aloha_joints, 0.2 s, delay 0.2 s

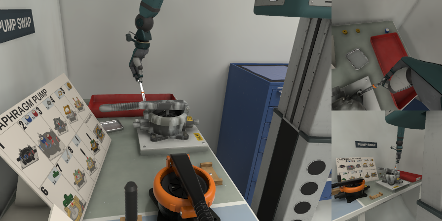R joints 25 71 85 18 29, 537 -190 194, -28 45 -85, 52 -67 -53, 0, tips 16 44 122, 17 52 124, 6 46 63. Torso joints 979. Base. Camera 454 801 478, -3 -92 -39, -100 2 4
[0.436, 1.237, 1.486, 0.318, 0.509, 0.00, 0.016, 0.044, 0.122, 0.017, 0.052, 0.124, 0.006, 0.046, 0.063, 0.979, 0.000, 0.000, 0.000]

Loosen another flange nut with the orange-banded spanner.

[0.333, 1.362, 1.188, 0.568, 0.173, 0.00, 0.019, 0.069, 0.109, 0.023, 0.024, 0.107, 0.006, 0.045, 0.063, 0.979, 0.000, 0.000, 0.000]
